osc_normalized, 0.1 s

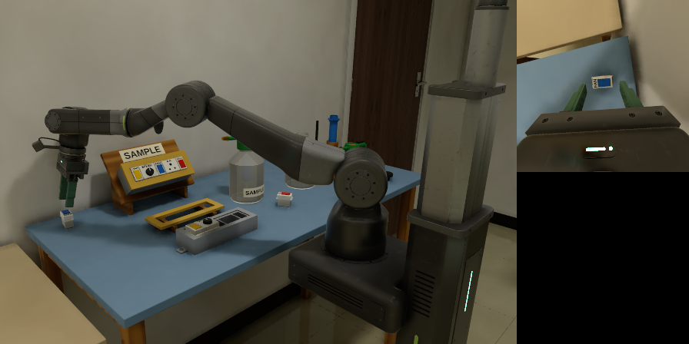R 733 432 81, 2 24 -97, 99 -14 -1, 62. Base. Camera -470 839 548, 68 -66 -32, -69 -72 1

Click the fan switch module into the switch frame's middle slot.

[-0.002, -0.003, -0.011, 0.000, 0.000, 0.000, -0.12, 0.000, 0.000, 0.000]
